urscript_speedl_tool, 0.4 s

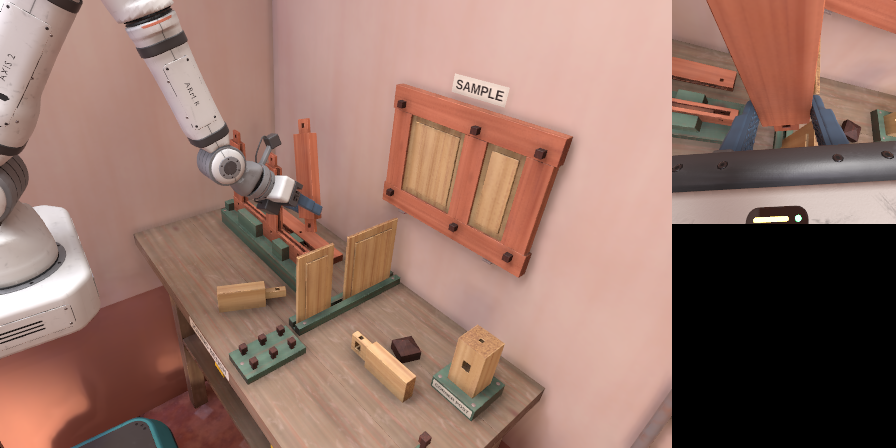R -39 459 807, 67 62 41, 70 -33 -64, 50. Base. Camera 1503, 3 52 85, 100 -5 0

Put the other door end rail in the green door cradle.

speedl(in_tool([-0.027, -0.164, 0.133, 0.09, 0.29, 0.60]), a=5)
rq_move(163)
set_base([0.000, 0.000, 0.000])
